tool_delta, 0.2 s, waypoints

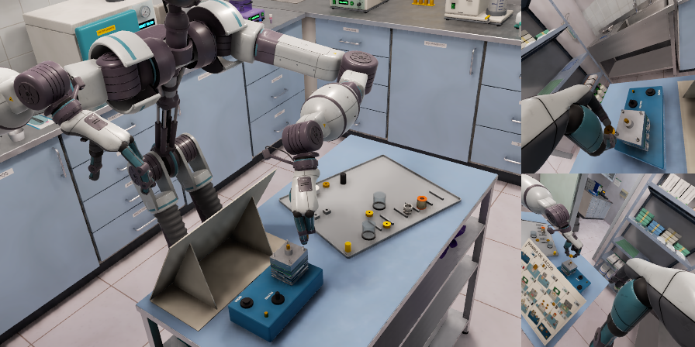R -363 611 1001, 0 100 1, 93 0 -37, 119, tips 21 -14 152, 30 130 154, 6 130 155. L 38 890 1112, 1 100 0, -4 0 100, 7, tips 22 -40 153, 24 -79 154, 9 -55 79. Base. Camera 1075, -5 53 85, 100 8 0

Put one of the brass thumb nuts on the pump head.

R501500499500500501500t500500500i500500500m500500500 L504496507500500499493t501492498i501507498m500500500
